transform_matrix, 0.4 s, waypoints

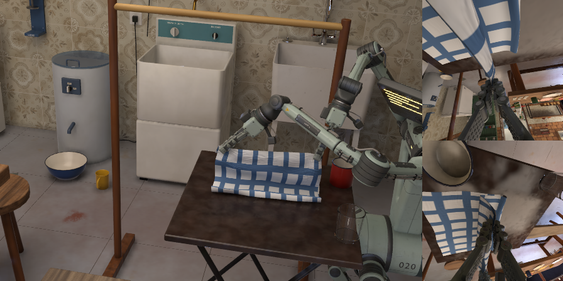R 458 252 915, 29 31 -90, 1 94 33, 3. L 764 272 911, 67 -5 -74, 1 100 -6, 3. Camera 584 1843 1664, 13 -90 -42, -98 -17 6
right matrix: -0.957 0.008 0.292 0.458 0.103 0.945 0.312 0.252 -0.273 0.328 -0.904 0.915; gripper: 0.003
left matrix: -0.746 0.007 0.666 0.764 -0.033 0.998 -0.046 0.272 -0.665 -0.056 -0.744 0.911; gripper: 0.003

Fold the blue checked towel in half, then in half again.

right matrix: -0.938 0.007 0.347 0.455 0.175 0.873 0.455 0.287 -0.300 0.487 -0.820 0.944; gripper: 0.006
left matrix: -0.725 0.001 0.689 0.761 -0.014 1.000 -0.016 0.310 -0.689 -0.021 -0.724 0.941; gripper: 0.004
